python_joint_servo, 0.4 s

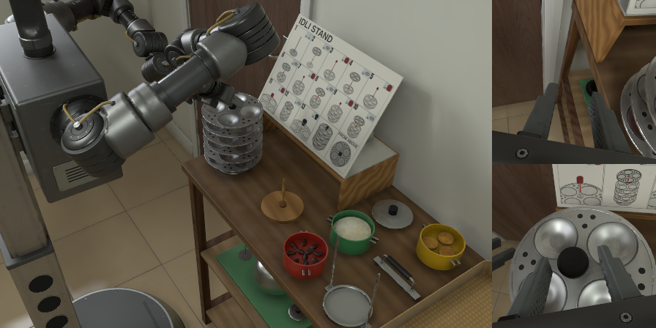R joints 114 4 -113 126 -65 -37 8, 515 -7 1094, 65 27 -71, 38 -92 0, 50. L joints 83 43 -111 126 -27 -57 -59, 543 172 976, 72 -26 -65, -34 -94 0, 34. Torso joints 806. Base. Camera -102 -1129 1962, 38 65 -65, 86 -51 0
right.servo_j([1.986, 0.069, -1.979, 2.194, -1.132, -0.647, 0.139])
right.gripper.move(0.050)
left.servo_j([1.445, 0.759, -1.937, 2.201, -0.477, -0.996, -1.037])
left.gripper.move(0.034)
torso.move(0.806)
base.move(0.000, 0.000, 0.000)

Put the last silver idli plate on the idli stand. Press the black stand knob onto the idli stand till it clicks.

right.servo_j([2.146, 0.021, -1.969, 2.418, -1.207, -0.602, 0.436])
left.servo_j([1.447, 0.759, -1.936, 2.201, -0.480, -0.994, -1.034])
